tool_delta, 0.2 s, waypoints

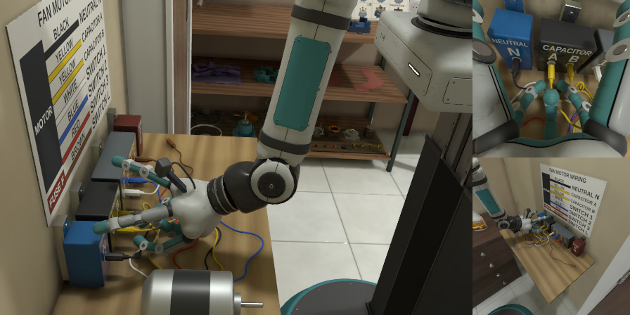R -126 510 570, -83 55 9, 44 55 71, 89, tips 0 -119 127, 112 -36 129, 11 14 147, 12 -17 93, -18 -5 147. Base. Camera 556, 4 53 85, 100 -7 0

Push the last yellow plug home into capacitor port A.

R500500500500500500496t500500500i500500500m496495500r500500500l506502500
